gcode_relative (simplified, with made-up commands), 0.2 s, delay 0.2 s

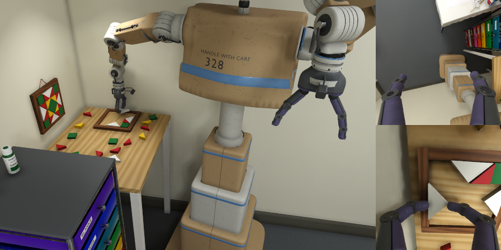R -155 -648 34, 0 0 -100, 98 21 0, 32, tips 0 -25 130, 0 24 131. L 409 257 480, 0 0 -100, 0 -100 0, 126, tips 0 75 146, 0 -74 147. Base. Camera 1058 190 840, -80 -29 -53, -36 93 3

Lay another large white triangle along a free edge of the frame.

T1 G91 G1 X-0.6 Y-0.4 Z-4.3 A0.0 B0.0 C0.0 S17.3
